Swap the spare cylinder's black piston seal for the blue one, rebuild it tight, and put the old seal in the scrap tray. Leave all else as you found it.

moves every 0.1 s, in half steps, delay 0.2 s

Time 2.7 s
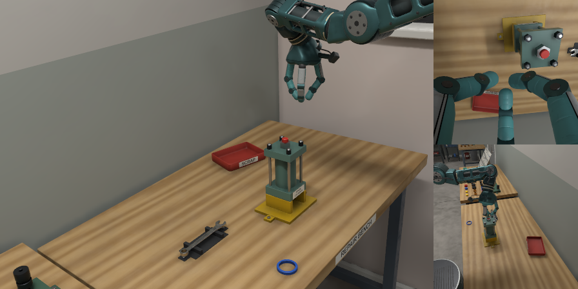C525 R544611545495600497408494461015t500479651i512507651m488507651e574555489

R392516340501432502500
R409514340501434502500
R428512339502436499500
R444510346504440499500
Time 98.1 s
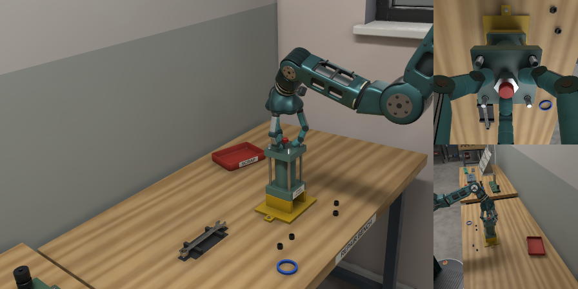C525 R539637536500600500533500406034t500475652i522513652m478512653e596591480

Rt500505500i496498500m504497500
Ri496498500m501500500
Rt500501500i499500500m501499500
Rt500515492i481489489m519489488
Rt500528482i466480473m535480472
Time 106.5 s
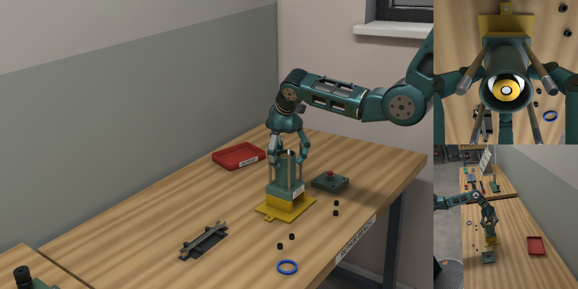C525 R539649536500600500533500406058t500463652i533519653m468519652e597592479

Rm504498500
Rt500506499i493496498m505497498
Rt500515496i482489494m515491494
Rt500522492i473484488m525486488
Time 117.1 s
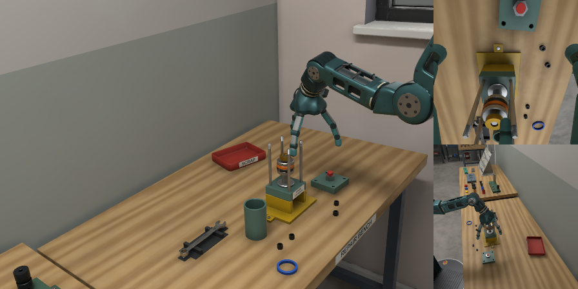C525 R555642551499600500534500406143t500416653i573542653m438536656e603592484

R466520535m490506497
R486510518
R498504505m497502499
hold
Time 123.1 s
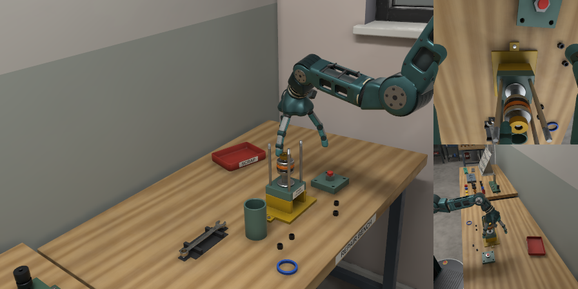C525 R549645554498600501531501405148t500416653i573542653m428542653e599590488

R552490490501494497500m508496504
R537480501m512493506
R498476516m512493506
R464482529m504498502
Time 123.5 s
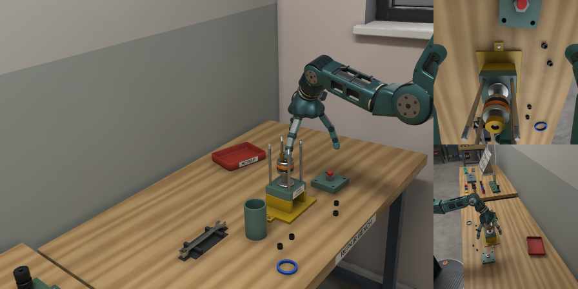C525 R557644549500600500533501406148t500416653i573542653m425544652e605593482

R450502537m500500499
R457520538m498501499
R477516524
hold
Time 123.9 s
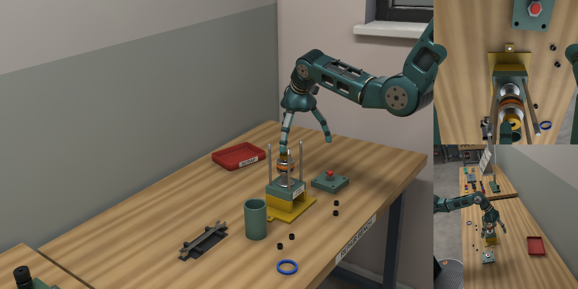C525 R549643557500600500534500406148t500416653i573542653m427542652e598589490

R501500502
hold
R499500498
R503506486
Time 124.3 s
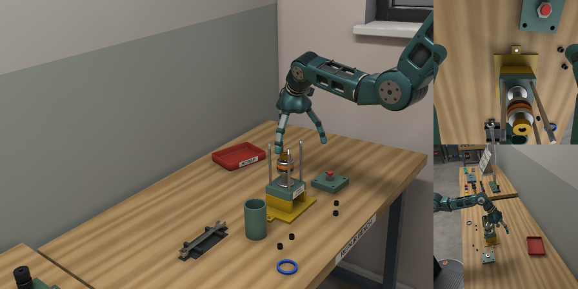C525 R548644558500600500534500406148t500416653i573542653m427542653e597588491

R507512474
R507510474
R510506477
R513506478
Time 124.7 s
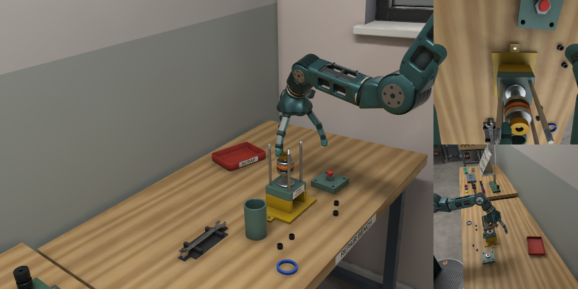C525 R548645555499600501533501405148t500416653i573542653m428542653e598590488

R516504481m501500500
R519504484
R519504488m505497503
R517502493m508495504
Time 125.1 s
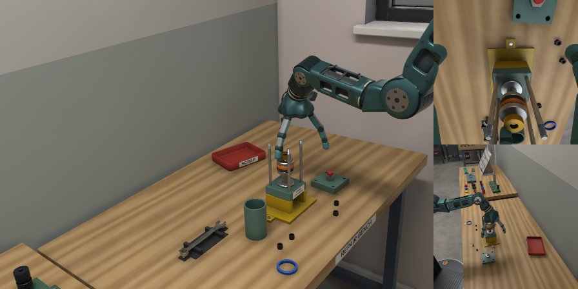C525 R549646551499600500532500405148t500416653i573542653m421546649e600591485

R516502498m510494505
R518502502m512493506
R519502503m514492506
R519502505m516491507
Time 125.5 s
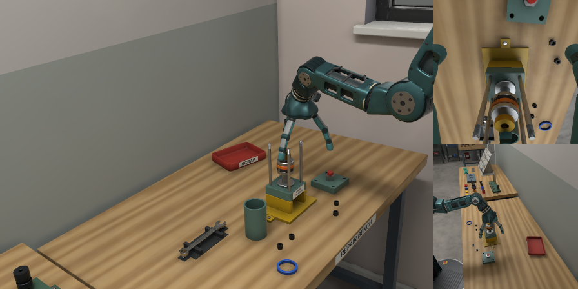C525 R552646549499600500533500406148t500416653i573542653m419547649e602592484

R523500508m518490507
R528490506m519489508
R528480506m521488508
R498474518m518490506
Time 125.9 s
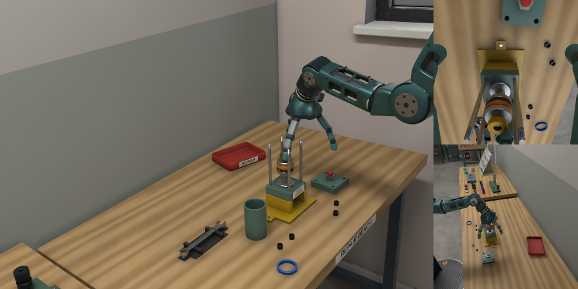C525 R556645548500600500534500406148t500416653i573542653m423544651e604593482

R465478527m505497502
R452500536m492505498
R456522537m485509496
R477526511m483510494
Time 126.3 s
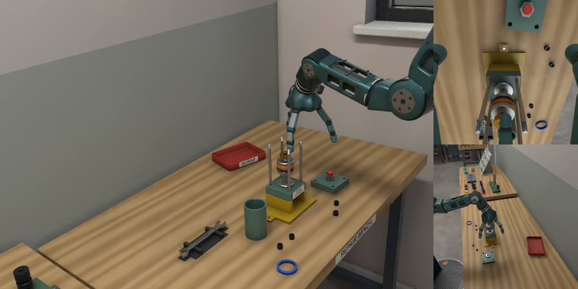C525 R552642555500600500534500406141t500416653i573542653m441534657e600590488

R498518484m491505496
R509508475m498501499
R511502479
R514504482
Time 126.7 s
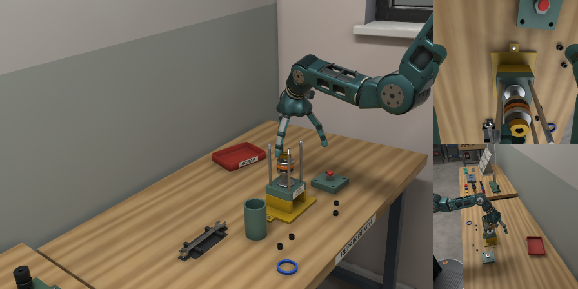C525 R548646554499600500533501406148t500416653i573542653m424544651e598590488

R516504485m505497502
R517502489m507496503
R516502492m509495504
R516500496m511493505
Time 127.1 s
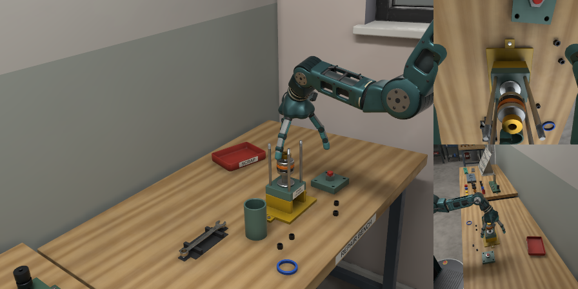C525 R549646551500600500533500405148t500416653i573542653m420546649e600591486

R517502500m513493506
R518502502m514492506
R519500505m516491507
R519500510m517490507
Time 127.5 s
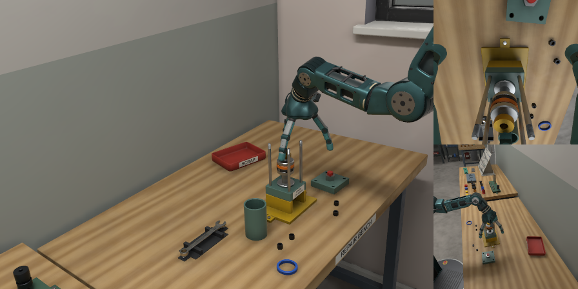C525 R551646549499600500534500406148t500416653i573542653m420546649e601592484

R521498511m518489507
R530492510m520489508
R533486506m520488508
R521488505
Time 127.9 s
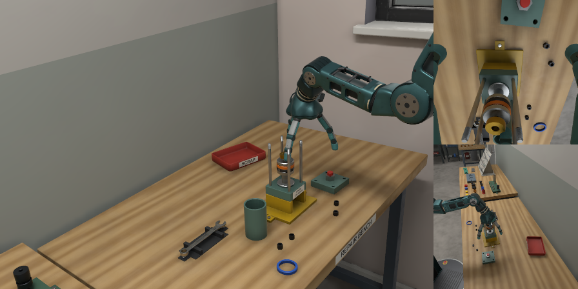C525 R555646548500600500535500406148t500416653i573542653m424544651e603593483

R508496499m495503499
Rm492505497
Rm491505497
Rm493504497
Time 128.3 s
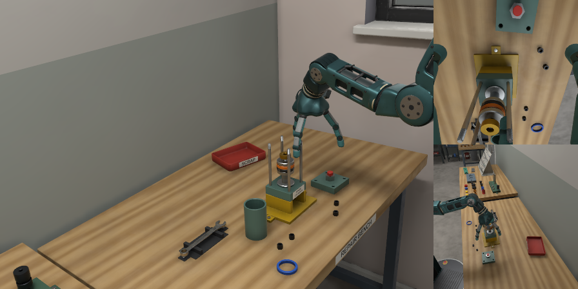C525 R559644549500600500533500406146t500416653i573542653m435538656e606594481

Rm496502498
R490494502t500506500i495497500m503498499
R475482501t500512500i490494500m509495500
R461480498t500511500m510494500
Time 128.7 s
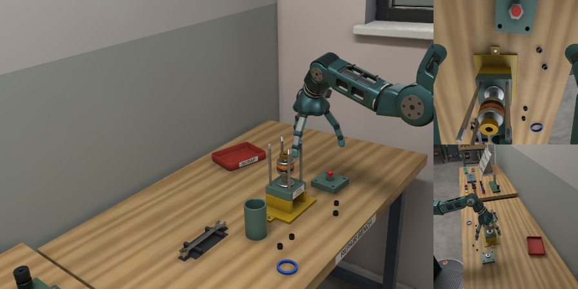C525 R558643549500600500534500406148t500418653i572541653m428541653e605594482

R454490492t500509499i492495499m510494499
R454502482t500505499i492495499m509495499
R463508472t500505500i491495500m510494500
R466512462t500505500i490494500m511494500
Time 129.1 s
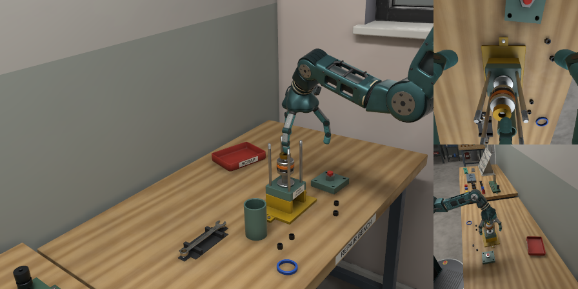C525 R549641548500600500534500406120t500431652i560534653m442534652e600592484

R465514456t500507500i490494500m511494500
R466514457t500508500i490494500m511494500
R470512462t500508500i490494500m511494500
R480508476t500508500i490494500m511494500
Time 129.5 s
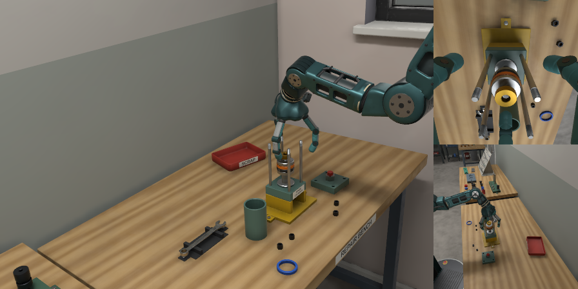C525 R542643540500600500534500406100t500437652i549528653m452527652e598592481

R491504488t500508500i490494500m510494500
Rt500509500i490494500m510494500
Rt500510500i489494500m510494500
Rt500512500i489494500m509495500
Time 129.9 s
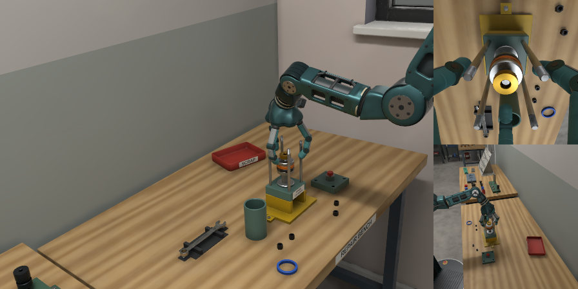C525 R539645536500600500534500406075t500447652i538522653m465520652e597592479

Rt500512500i495497500m504498500
Rt500512500i496497500m503498500
Rt500506500m501499500
Rt500504498i490494497m509495497
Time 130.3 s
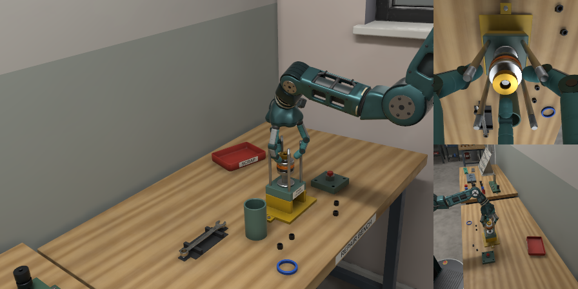C525 R539645536500600500534500406049t500463653i527516653m474515652e597592479

Rt500502500i499499500m501500500
Rt500503499i497498498m503498499
Rt500511497i489494495m510494495
Rt500502501i503502501m497502501
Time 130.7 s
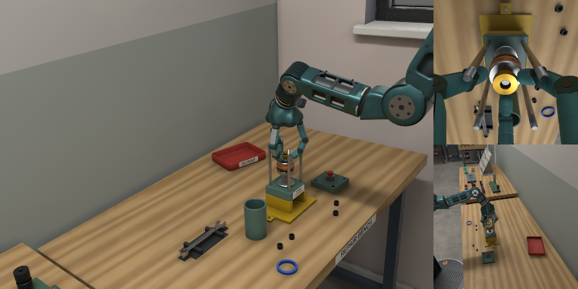C525 R539645536500600500534500406039t500467652i522513652m478513651e597592479

Rt500503500i496498499m504498499
Rt500497502i508504502m492505503
Rt500503501i503502502m501500502
Ri503502502
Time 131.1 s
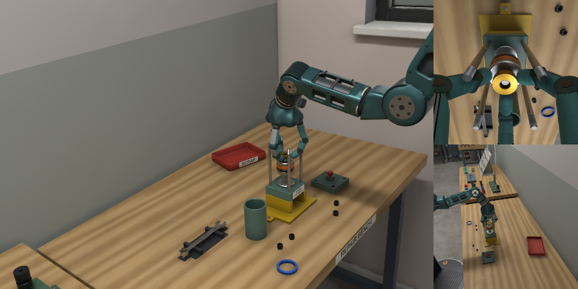C525 R539645536500600500534500406033t500472652i520512651m480511651e597592479

Rt500504501i501501501
Rt500505500m505497500
Rt500506500m505497500
Rt500506500m505497500
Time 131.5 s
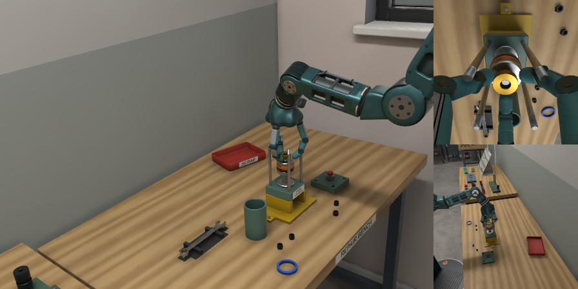C525 R539645536500600500534500406033t500476653i524514653m480511653e597592479

Rt500502499i498499499m502499499
Rt500508496i489494496m510494494
Rt500515492i481489491m519489488
Rt500520489i477487487m524486484
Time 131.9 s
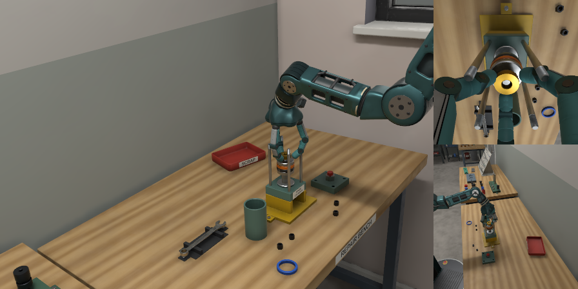C525 R538645536500600500534500406027t500478653i522513652m483510653e597592479

Rt500517492i482490491m520488489
Rt500514494i485491493m516490491
R502498499t500516493i483490491m518489489
R502496499t500518491i480488489m521488487
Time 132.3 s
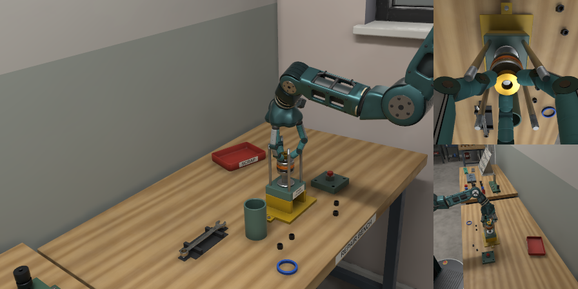C525 R538645536500600500534500406024t500480652i520512651m484509652e597592479

Rm522487486
R502496499
R502494499i479488488
R502490499
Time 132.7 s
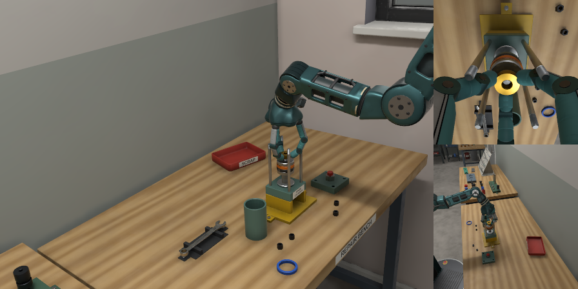C525 R538645536500600500534500406024t500480652i520512651m485509651e597592479

R502480499
R502464499
R500452500t500513494i486491493m515491492
R500446500i485491492m516490491
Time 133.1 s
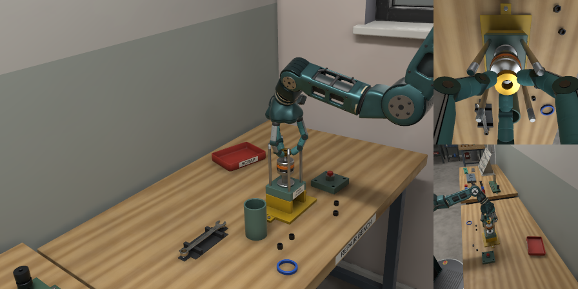C525 R539640536500600500534500406024t500480652i520512651m485509651e597592480

R502450482500504500500t500516493i482489491m518489490
R508458450500508500500t500517492i480488489m520487488
R513476419499512498500t500518491i479487488m521487486
R516496404499514498500i479487488m521487486
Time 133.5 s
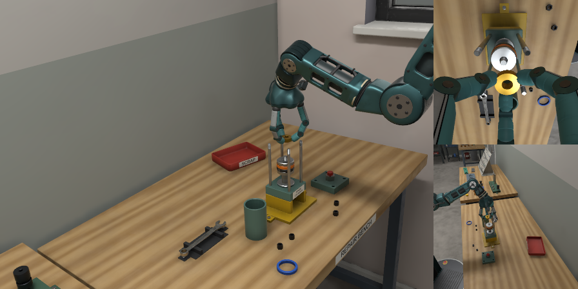C525 R539630531500600501531501405024t500480652i520512651m485509652e597592478

R516516399498516501500i479487488m521487487
R517532401498516501500
R515548408499516498500
R515560417499514498500
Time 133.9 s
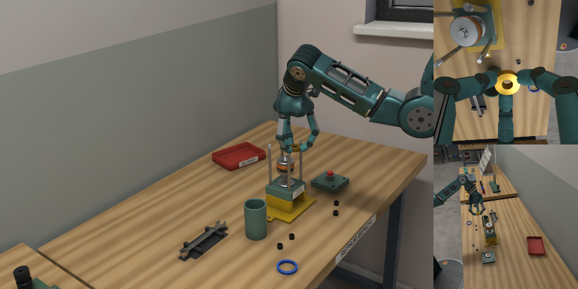C525 R542631512499600500521500402024t500480652i520512651m485509651e601595470

R513570424498514501500
R510578434498516501500t500513494i485491492m514491492
R508586445500516500500i484490492m515490491
R508594456500516500500t500515493i482489491m517489490
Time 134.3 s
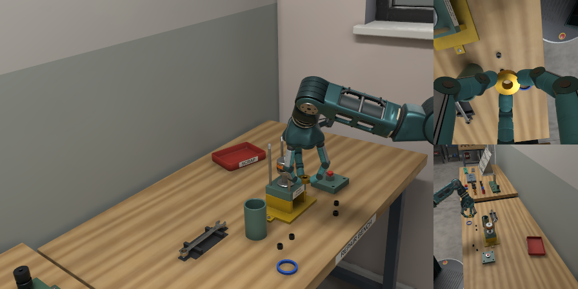C525 R545647493500600500508500400024t500480652i520512651m485509652e610598462

R506598467498514501500t500517492i480487489m520487488
R502600478498514501500t500518491i479487488m521487487
R500592485500514500500i479487488m521487487
R501580491500512500500i479487488m520487487
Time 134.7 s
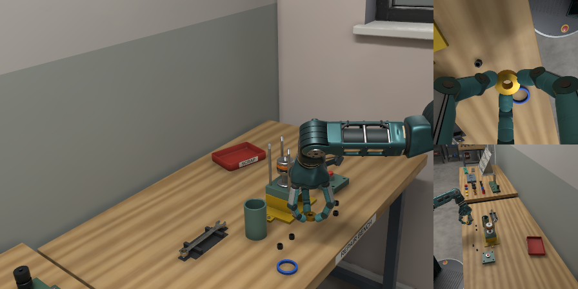C525 R546666485500600500499500400024t500480652i520512651m485509652e611598460

R501558497498508501500
R502534499
R500518500500502500500i479486488m520487487
R500514500t500515493i482488490m517489490
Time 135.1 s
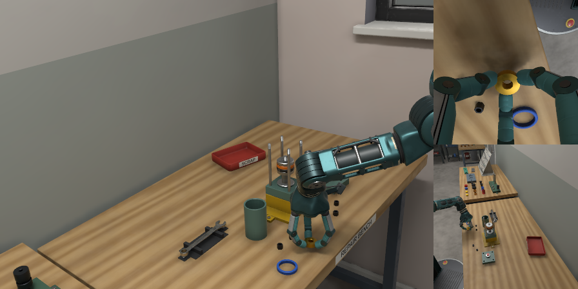C525 R546681484500600500491500400024t500480652i520512651m485509652e605597461

R500510500t500512494i485490492m513491492
Ri485490492m514491492
Ri485490492m514491492
Ri485490492m514490492
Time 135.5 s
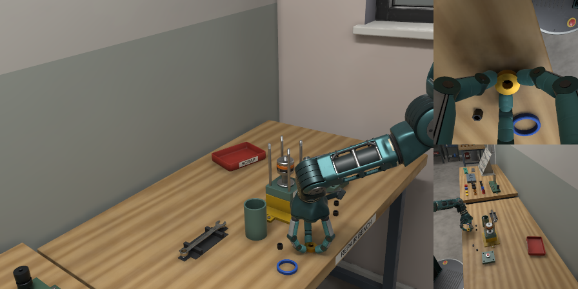C525 R546684484500600500490500400024t500480652i520512651m485509652e603596461

Ri485490492m514490492
Rt500506498i492495497m507495497
R500502500t500500501i499500500m501500500
Rt500499500i501500500m499500500
R500500500t500499500i501501500m499501500
R500498500t500498499i502501500m499501499
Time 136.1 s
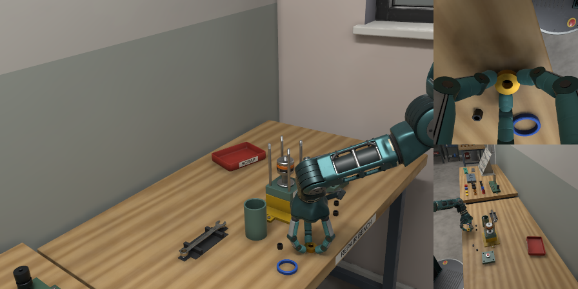C525 R546684484500600500490500400026t500479653i521512652m483510652e603596461

Rt500498499m498501499
R500488500t500491500i508505500m490506500
R502474499t500486500i513507500m485508500
R501452502t500486501m486508501
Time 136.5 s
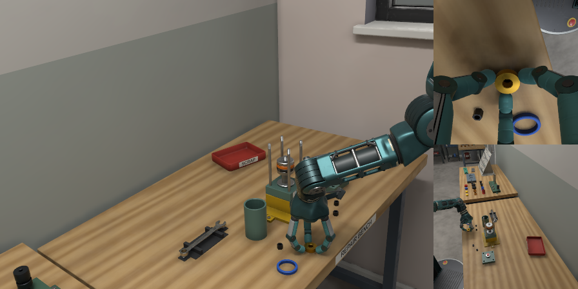C525 R546683484500600500490500400034t500475652i524514652m480511652e603596461

R500430504i506504500
R499414513500502500500i501501500
R497406520500504500500t500499500
R495406530500504500500i499500501
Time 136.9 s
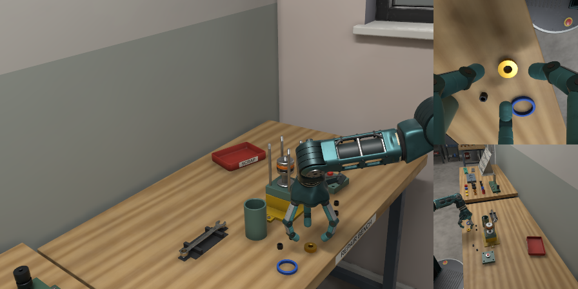C525 R546669485500600500490500401061t500461653i535520652m467519653e608598461

R493410542
R492414550500502500500
R491420559499504498500
R491426566
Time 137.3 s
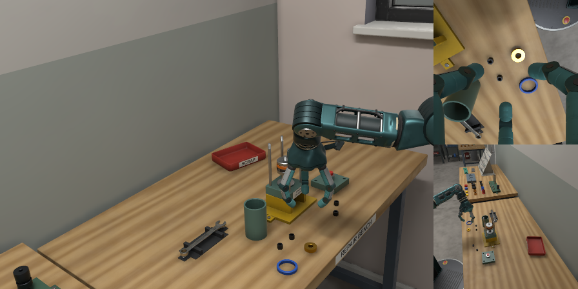C525 R545649493499600500488500401061t500461653i534520653m467519653e607597462

R489432571502502499500
R488440578502504499500
R488448584
R488456589500502500500
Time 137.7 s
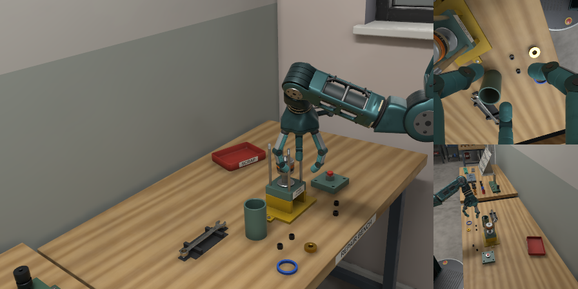C525 R543636507500600500486500401061t500461653i534520653m466519653e602596466

R487466591500504500500
R488488589
R488514580503502501500
R492536555503502501500
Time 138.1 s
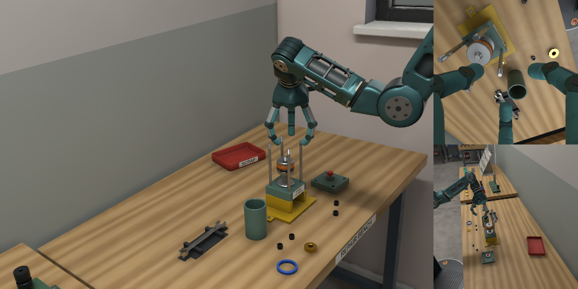C525 R541627528500600499483499401061t500461653i534520653m466519653e591590479

R496550523
R500558504
R501560497
R499560498
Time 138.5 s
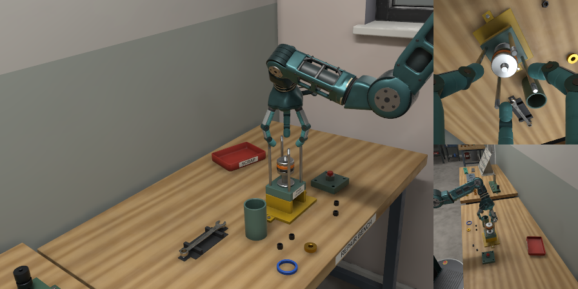C525 R540637536500600500482500402061t500461653i534520653m466519653e590589482

R499560498
R500554500
R500546500
R500532500
